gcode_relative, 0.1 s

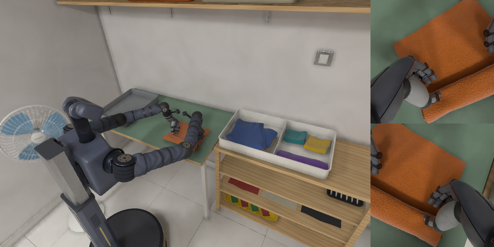R 664 -143 799, -45 14 -88, 89 11 -44, 25, tips 15 27 124, 21 67 125, 4 67 125, -13 68 122, -28 70 109. L 647 14 799, -41 -24 -88, -89 -10 44, 25, tips 15 -27 124, 21 -67 126, 4 -67 125, -12 -67 122, -27 -69 109. Base. Camera -283 -960 1880, 59 54 -60, 62 -78 -9

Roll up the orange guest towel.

T1 G91 G1 X-1.7 Y-0.6 Z7.8 A0.2 B-2.7 C0.0 S25.2
T2 G91 G1 X-2.5 Y-0.3 Z8.7 A0.5 B-2.8 C0.0 S24.9
